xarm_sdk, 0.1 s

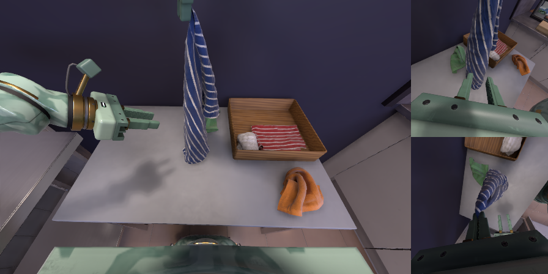R 503 41 1280, 27 18 -95, -84 -44 -32, 2. L 411 144 1079, 45 -67 -59, -83 -56 1, 30. Base. Head 0 52. Camera 153 0 1337, 62 0 -79, 0 -100 0
right.set_servo_cartesian([502.9, 40.7, 1279.7, -161.5, 1.8, -62.1])
right.set_gripper_position(12)
left.set_servo_cartesian([411.3, 144.1, 1078.8, 179.4, -53.8, -55.6])
left.set_gripper_position(232)
base.move(0.0, 0.0, 0.0)
head.move(0.0, 52.0)

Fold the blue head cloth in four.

right.set_servo_cartesian([502.6, 40.9, 1280.2, -161.5, 0.7, -58.6])
right.set_gripper_position(0)
left.set_servo_cartesian([411.8, 145.3, 1076.3, 179.4, -53.8, -55.6])
base.move(0.0, -0.1, 0.0)
head.move(0.1, 52.0)
